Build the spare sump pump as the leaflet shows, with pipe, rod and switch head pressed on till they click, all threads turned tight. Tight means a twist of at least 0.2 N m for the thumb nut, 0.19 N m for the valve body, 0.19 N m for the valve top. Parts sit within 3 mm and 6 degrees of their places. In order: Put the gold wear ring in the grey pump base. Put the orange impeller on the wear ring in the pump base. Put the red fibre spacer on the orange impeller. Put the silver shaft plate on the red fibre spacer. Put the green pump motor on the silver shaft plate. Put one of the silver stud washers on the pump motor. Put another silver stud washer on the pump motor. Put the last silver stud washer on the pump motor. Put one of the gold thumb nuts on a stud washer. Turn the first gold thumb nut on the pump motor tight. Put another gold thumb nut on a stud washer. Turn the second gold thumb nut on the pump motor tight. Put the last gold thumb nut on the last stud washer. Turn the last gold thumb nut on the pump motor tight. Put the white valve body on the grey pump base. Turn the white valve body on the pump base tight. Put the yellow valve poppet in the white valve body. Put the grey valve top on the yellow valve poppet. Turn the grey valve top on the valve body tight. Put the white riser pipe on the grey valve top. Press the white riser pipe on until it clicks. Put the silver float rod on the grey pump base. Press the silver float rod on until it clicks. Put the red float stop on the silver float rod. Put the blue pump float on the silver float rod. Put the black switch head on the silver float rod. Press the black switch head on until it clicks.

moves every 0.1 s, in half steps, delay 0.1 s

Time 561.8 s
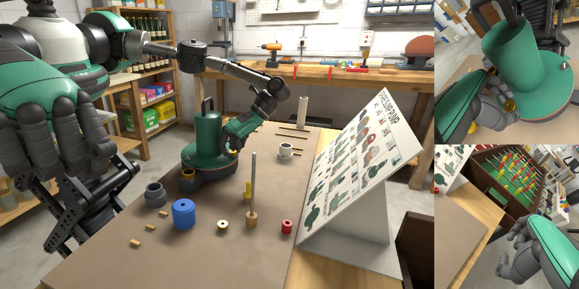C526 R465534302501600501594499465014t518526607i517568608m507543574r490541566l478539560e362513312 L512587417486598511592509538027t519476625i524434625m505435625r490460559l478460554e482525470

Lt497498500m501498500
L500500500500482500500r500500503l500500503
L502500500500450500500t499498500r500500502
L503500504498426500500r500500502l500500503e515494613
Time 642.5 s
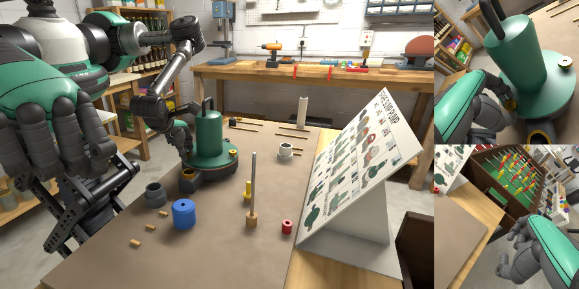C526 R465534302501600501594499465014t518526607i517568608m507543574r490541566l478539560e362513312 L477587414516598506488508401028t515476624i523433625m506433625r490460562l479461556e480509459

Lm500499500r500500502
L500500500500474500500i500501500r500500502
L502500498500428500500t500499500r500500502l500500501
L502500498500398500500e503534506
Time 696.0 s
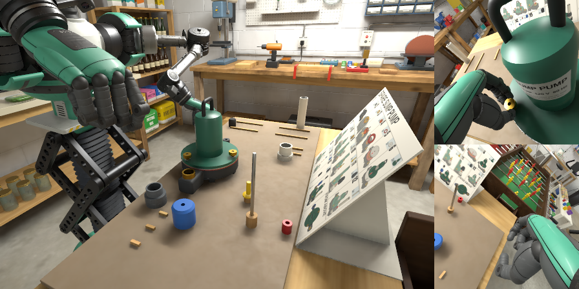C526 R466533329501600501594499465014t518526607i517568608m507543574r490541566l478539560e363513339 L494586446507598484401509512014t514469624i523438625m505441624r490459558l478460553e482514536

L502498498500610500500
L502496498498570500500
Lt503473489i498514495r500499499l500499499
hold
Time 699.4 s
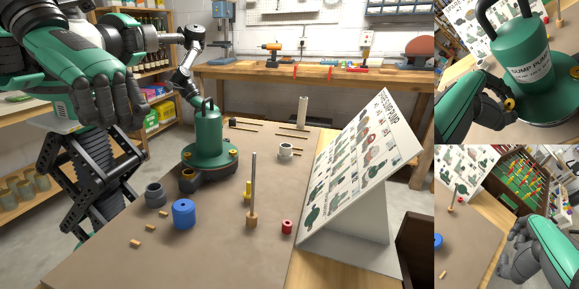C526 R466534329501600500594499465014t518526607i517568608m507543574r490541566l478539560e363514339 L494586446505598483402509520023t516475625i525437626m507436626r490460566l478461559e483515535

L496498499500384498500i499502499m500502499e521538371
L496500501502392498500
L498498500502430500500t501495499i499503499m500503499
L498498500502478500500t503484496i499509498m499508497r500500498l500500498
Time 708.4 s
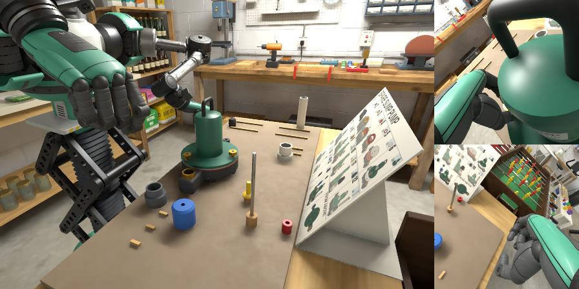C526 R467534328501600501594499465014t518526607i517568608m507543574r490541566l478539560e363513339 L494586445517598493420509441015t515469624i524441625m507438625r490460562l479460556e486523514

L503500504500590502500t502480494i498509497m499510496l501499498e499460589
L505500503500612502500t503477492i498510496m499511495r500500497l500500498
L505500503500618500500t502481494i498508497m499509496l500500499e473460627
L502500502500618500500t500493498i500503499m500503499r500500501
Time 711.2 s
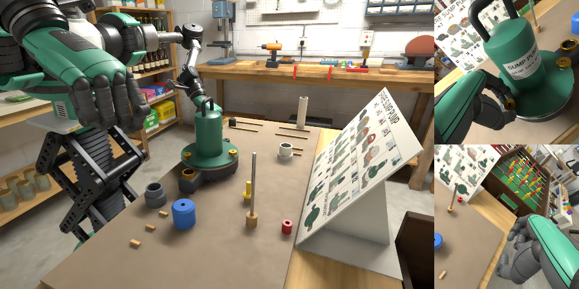C526 R467534328501600501594499465014t518526607i517568608m507543574r490541566l478539560e363513339 L494586446498598482421510560019t514473625i523437626m506439625r490459556l478459551e476512550

Lt501501500i500497500m500498500
Lt501503500i500496500m500496500
Lt501503499
Lm500498500
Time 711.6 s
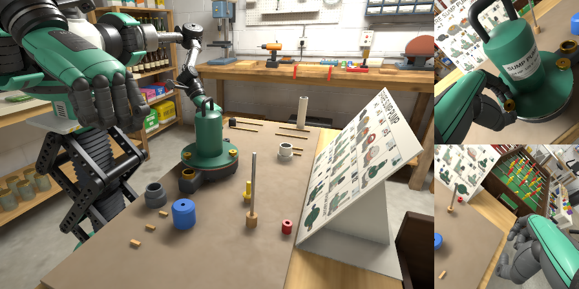C526 R466534328501600501594499465014t518526607i517568608m507543574r490541566l478539560e363513339 L494586445499598482421510560026t515475625i523433626m506435625r490459556l478459551e476512550

L500500500t500500499m500499500r500502502l500500503
L500500500502492500500t500499500i501500500m501499500r500501506l500501503
L498502500502452502500t500498501l501502506
L498502500500410502500m500499501r500500504e535516422
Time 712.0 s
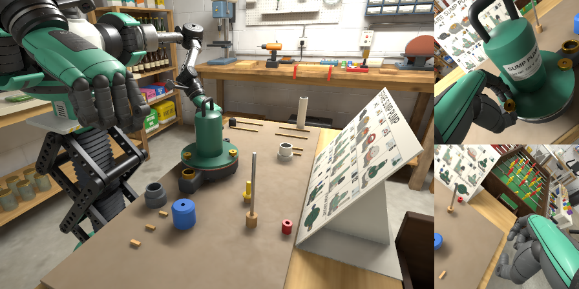C526 R466533329501600501594499465014t518526607i517568608m507543574r490541566l478539560e363513339 L494587446500599483413509548026t515475624i523433626m506434625r490460561l478460555e478513547

L498500498500390498500r500500502l500500503
L497498496502384498500t500497500i500503500m500502501r500500504l500500503
L495498497502384498500t500494500i500506500m500505500e522538367
L496498499502392498500t500498500m500506500
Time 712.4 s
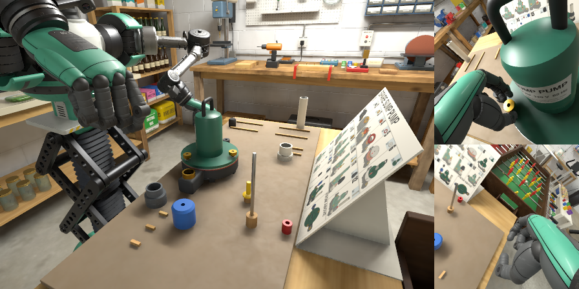C526 R466534328501600501594499465014t518526607i517568608m507543574r490541566l478539560e363513339 L494587446513598488406508467022t515473625i524436626m506435626r490460565l479461559e485520522

L498498498502430498500i500506500m500506500
L498500500502478500500i500506500m500501500
L500500502500540500500t501492498i500503499m500504498
L503500504500590502500t502481494i499506497m500509495r500500498l500500498e499456589
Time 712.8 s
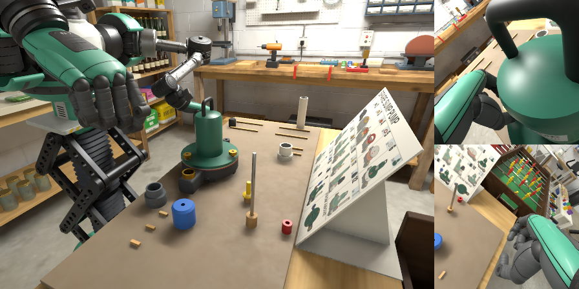C526 R467534328501600501594499465014t518526607i517568608m507543574r490541566l478539560e363513339 L494587445516598491413509451018t515472625i524441626m506437626r490460566l479461560e486523517

L503500504500612502500t503471489i498510495m499513493r500500497
L503498504500618500500t501477493i498509497m499510496r500500498l501500498e471462632
L502498502500618500500t499493499i499503500m500503500r500500501l500500501
L502496502498602500500t498502501i500499501m501498501r500500502e462472595
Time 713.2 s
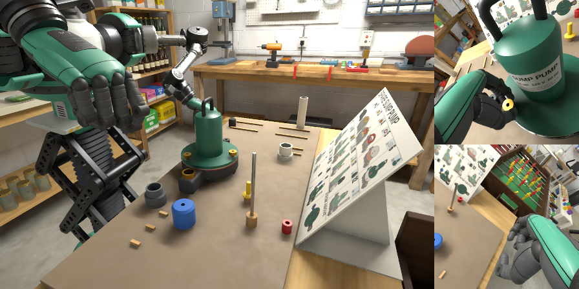C526 R466533328501600501594499465014t518526607i517568608m507543574r490541566l478539560e363513339 L494587445503599484406508533015t518470625i524441625m505439625r490460564l479461558e480514542

L502498502498522498500t498503500i500499500m501498500r500500502
L500500502498434498500t498503500i500498500m500497500l500500501
L498500498498394500500t499503500i500498500m500497500e537524397
L498498498500386500500t499494500i500502500m500504500
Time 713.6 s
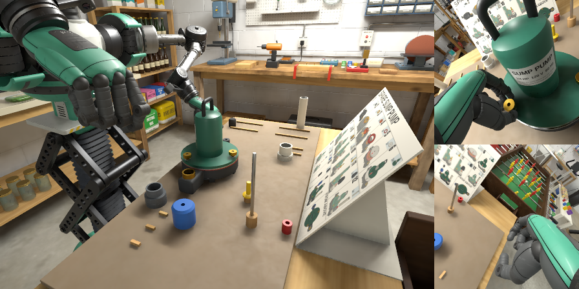C526 R466533328501600501594499465014t518526607i517568608m507543574r490541566l478539560e363514339 L494587446507598484401508509022t516474625i524438626m506435626r490460566l478461560e483516536

L498498498502384498500t499492499m500506499
L496500499502390498500t499496499e507544384
L498500498502430500500t501492498i499504499m500503499
L500500500502480500500t502481495i498509497m500508497r500499498l501500498
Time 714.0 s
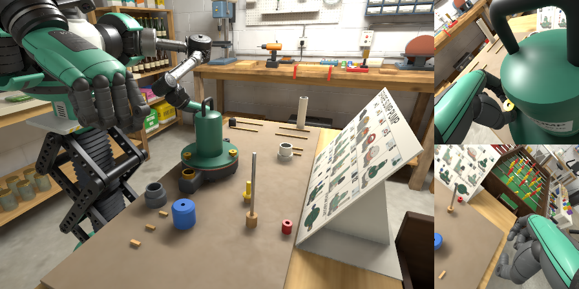C526 R467534328501600501594499465014t518526607i517568608m507543574r490541566l478539560e363513339 L494587446516598493420509441018t514472625i524440626m506438626r490460566l478461560e485524514

L500500502500542500500t504472490i497514495m499513494r500500497
L503500504500590500500t504469488i497515494m499515492l501500497e499460589
L505498503500612500500r500500497
L505498503500616500500t501477492i498511496m500511495
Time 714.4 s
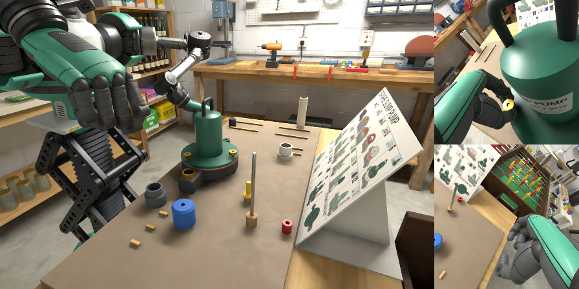C526 R466534328501600501594499465014t518526607i517568608m507543574r490541566l478539560e363513339 L494587445512598487403509479014t517470625i523441626m506439625r490460563l479461557e485520522

L502498502500618500500t499492498i500504499m500503499r500499500l500500501e461470627
L502498502500602500500t499500500i500499500m500499501r500500502
L500498500498522500500t499501500i500499500m500498501e491492520
L500500500498436500500t499502500i499498500m500498500
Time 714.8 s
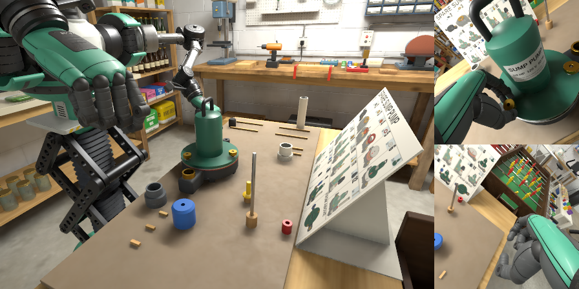C526 R466533329501600501594499465014t518526607i517568608m507543574r490541566l478539560e363513339 L494587446501599483411508546018t517472625i524439626m506437626r490460564l479461558e478513546

L498500498500394498500t499502500i500498500m500498500e539524395
L498498498500384498500t500492498i500504498m500504498r500500502l500500502
L498498498500384498500t501480495i499511497m499510497r500499500l500500499e521538371
L498500498502392500500t502470490i498515495m499514494r500500497l500500497
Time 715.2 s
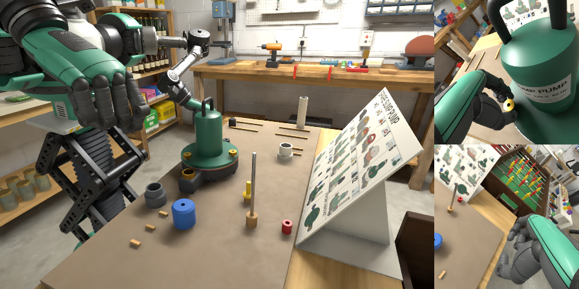C526 R466534328501600501594499465014t518526607i517568608m507543574r490541566l478539560e363513339 L494587446513598487406508466017t515471625i524440625m506438625r490460565l479461559e485520522

L498498498502430500500t503469488i497514495m499514494r500500497l501500497
L498500500502480500500r500500497l501499498
L501500504500542500500r500500497l501499498
L503500506500590500500i498514494l500500498e499458589
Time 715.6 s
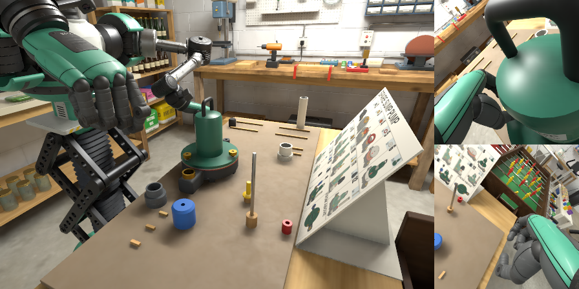C526 R467534328501600501594499465014t518526607i517568608m507543574r490541566l478539560e363513339 L494587445515598491413509451015t515469625i523441625m506439625r491460561l479460555e486523517

L503500506500612500500r500500497l500500498
L505500503500618500500t502477492i498511496m500510495e471462630
L504500501500618500500t500492498i499504499m500504499r500499500l500499500
L504498501500602500500t499500500i499499500m500499500r500500502l500500501
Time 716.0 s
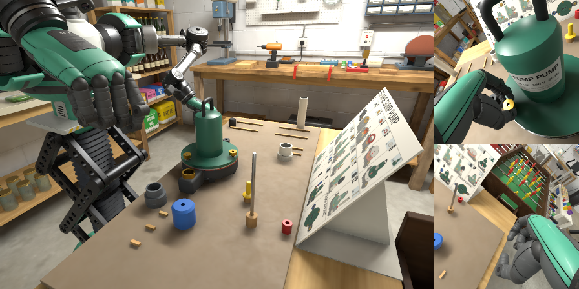C526 R466533328501600501594499465014t518526607i517568608m507543574r490541566l478539560e363513339 L494587445503599484406508533015t516470625i524440625m506439625r491460559l479460553e480515542

L500498502498522498500t499501500i499499500m500498500e490494526
L500500500498436498500t499501500i499498500m500498500
L498500498500396500500t499502500i500498500m500498500e539522395
L498500498500386500500t499496499i500501500m500503500r499500506l500501505
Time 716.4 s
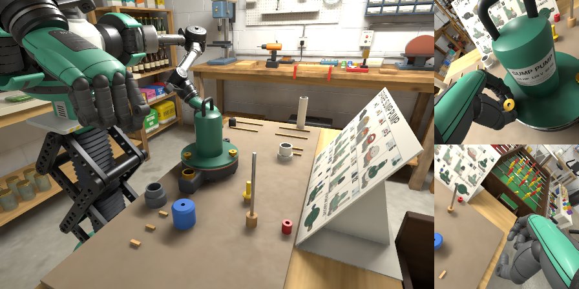C526 R466534328501600501594499465014t518526607i517568608m507543574r490541566l478539560e363513339 L494587446507598484401509509021t515473625i523437626m506436625r491460560l479460554e483516536

L498500498500384498500t500496499i500501500m500505500e521540369
L496498499502392498500t500496499i500501500
L498498498502430500500t501496499i500501499m500501499
L498500498502480500500t502486497i500506498m500506497r500500499
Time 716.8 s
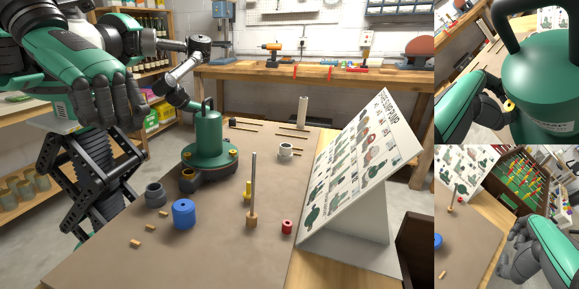C526 R467534328501600501594499465014t518526607i517568608m507543574r490541566l478539560e363513339 L494587446516598492420509441019t514472625i523438626m506438626r490460566l478461559e486524514

L502500500500542500500t503477493i499511496m500510494r500500497l501500497e501478534
L504500501500590502500t503479493m500511495
L505498503500612502500t503478493m500511495r500500497e488454619
L504498501500618500500t503475491i498510497m500512495r500500497l501499498
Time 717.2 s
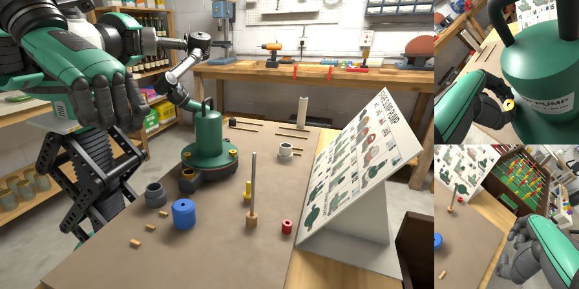C526 R466533329501600501594499465014t518526607i517568608m507543574r490541566l478539560e363513339 L494587446510599486401508490015t515470624i524440625m506439625r490460563l479461556e484518529

L504498499500618500500t502473490i497512496m499513494l501499498e460470627
L502498500498610500500t502471489r500500497l500500498
L502496500496570499500t502472489l500500498e472482557
L502496500496526499500i498513495r500499497l500500498
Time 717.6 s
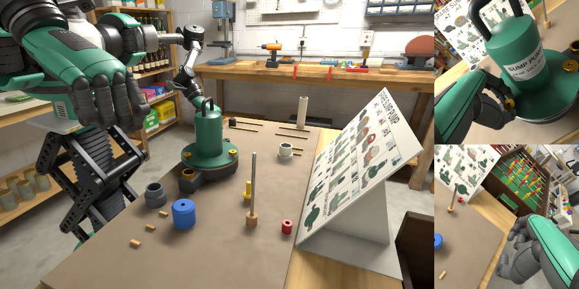C526 R466533329501600501594499465014t518526607i517568608m507543574r490541566l478539560e363513339 L494587446498599483419509558015t516469624i524440625m505440625r490460560l479460554e477513549

hold
Lr500499498l500499498
Lt501479493i498510497m500510496
Lt500493498i499503499m500503499r500501500l500500501
Lt500501500i500499500m500499500r500500501
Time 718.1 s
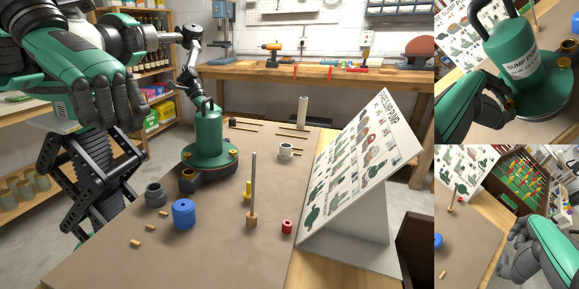C526 R466534328501600501594499465014t518526607i517568608m507543574r490541566l478539560e363513339 L494587446498598482420509560015t515470624i525440625m505439625r490459558l478459552e476512550

Lt500501500i500499500m500499500r500500501
Lt500501500i500498500m500498500
Lt500501500i500497500m500498500
Lt500503500i500496500m500496500
Lt500503499
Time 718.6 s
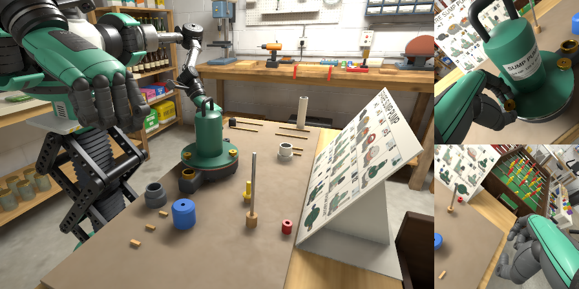C526 R466534328501600501594499465014t518526607i517568608m507543574r490541566l478539560e363513339 L494586446498598482420509560021t515473625i525437625m505437625r490459559l478460553e476512550

hold
Lt500499500i499498500r500500502l501501502
L498500500502494500500m501499500r500502503l500501504
L498502500502454500500r500501506
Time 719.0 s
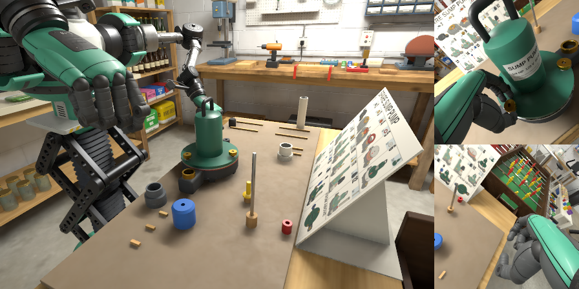C526 R466534328501600501594499465014t518526607i517568608m507543574r490541566l478539560e363513339 L494586446498598482420509559026t515475624i524434625m505434625r490459560l479460554e477512549

L498502500500410500500m501499500l500500504e533524424
L498500498500388500500l501500502e542524389
L497498496500384498500t500496500i500503500m500503500r500499502l501500502
L495500497502384498500t500498500i500505500m500505500e523540369
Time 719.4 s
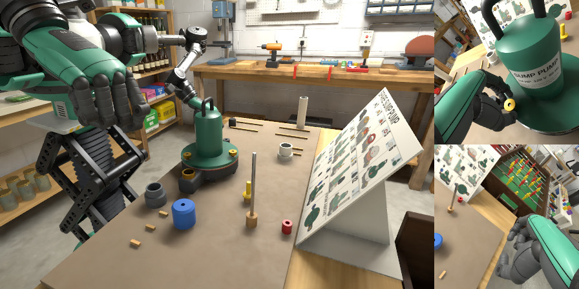C526 R466534329501600500594499465014t518526607i517568608m507543574r490541566l478539560e363513339 L494587446509598484400508498026t515475625i524433625m506433625r490460565l479461559e484518529

L496498499502392500500m500505500l500500501
L496498499502430500500i500505500m500505500
L498500500502480500500i500505500m500505500
L502500502500540500500i500505500m500500499e501478534
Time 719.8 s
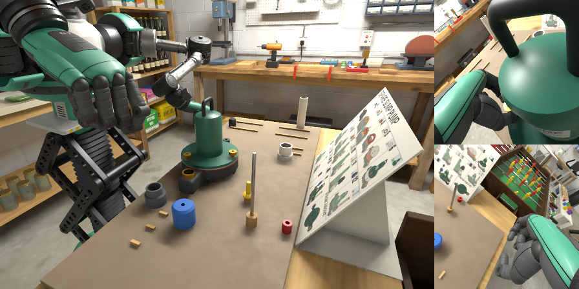C526 R467534328501600501594499465014t518526607i517568608m507543574r490541566l478539560e363513339 L494587446516598493420509440020t515474625i524439626m506438626r490460566l479461560e485525514

L502500502500590500500t501492498i499502499m500503498
L500500502500612500500t501480494i499506497m500507496r500500497l500500498e487456617
L501500504500616500500t500481495r500500498
L502498502500618500500t499496499i500502500m500502500r500500499l500500499e460470625
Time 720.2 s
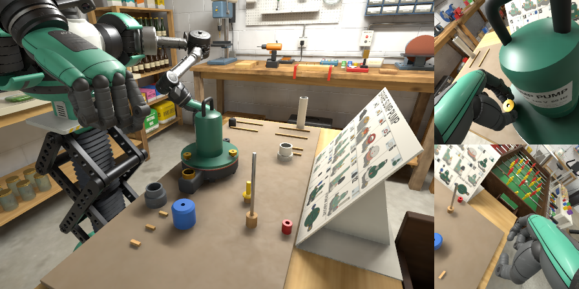C526 R466534328501600501594499465014t518526607i517568608m507543574r490541566l478539560e363513339 L494587445509599485400509501016t517471624i524441625m506439625r490460565l479461559e482516536

L502498502498602500500t499504501i500500501m500499501r500500502l500500501
L500498502498522500500t499505501i500499501m500498501l500500502e489494524
L498498500498436500500t499505500i500498500m500498500
L498500498500394500500t500504500i499498500m500497500e539526395
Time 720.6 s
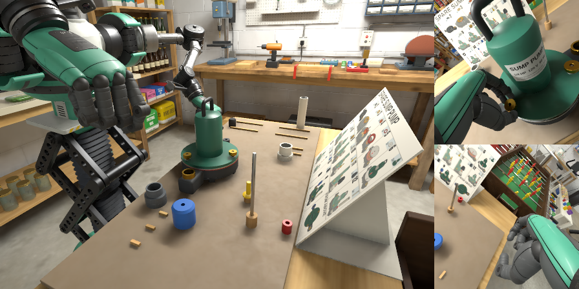C526 R466533329501600500594499465014t518526607i517568608m507543574r490541566l478539560e363513339 L494587446502599483408509539022t516475625i525438626m506438626r490460566l478461559e480515542

L498500498500384498500t499492499i499504499m500504499
L498500498500384498500t499492500i499503500m500505500e521538369
L496498499502392500500t499492500
L496498499502430500500t501493499i500503499m500502499
